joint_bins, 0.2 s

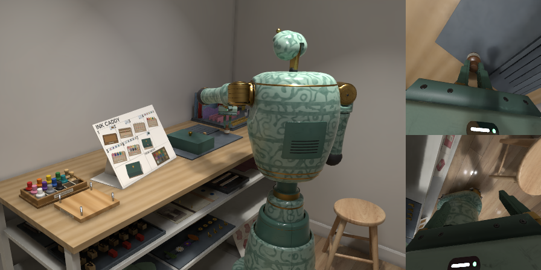R joints 1 -1 -4 100 38 -117 43, 351 -216 691, 0 0 -100, 0 -100 0, 110. L joints 81 28 -82 69 109 -103 58, 580 199 904, 1 0 -100, 25 97 0, 17. Torso joints 338. Base. Camera -1532 575 1573, 94 -10 -32, -10 -99 2

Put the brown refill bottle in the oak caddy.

128 128 128 128 128 128 128 255 135 140 128 147 138 118 138 1 128 128 128 128
